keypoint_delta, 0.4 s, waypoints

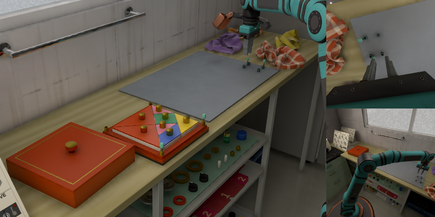R 370 616 1743, 0 100 -1, -58 -1 -81, 26. Base. Camera 1507, 0 46 89, 100 -1 0

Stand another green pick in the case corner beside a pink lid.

R510517523500500502501501502 B500500500
